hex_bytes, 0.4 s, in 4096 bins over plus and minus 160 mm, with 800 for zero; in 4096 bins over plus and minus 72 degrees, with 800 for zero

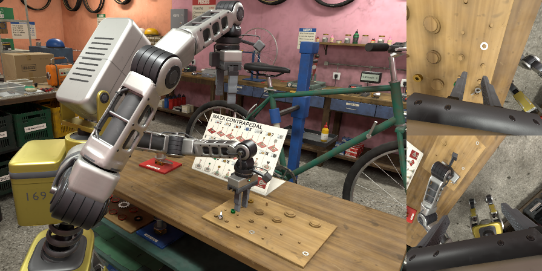R 65 164 882, 0 100 0, 21 0 -98, 110. L 152 580 1017, -1 100 0, -71 -1 -71, 31. Base. Camera 661, 1 31 95, 100 -3 0

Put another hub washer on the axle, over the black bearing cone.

800800800800800800000A9B8859998007F97BDB8F800800800
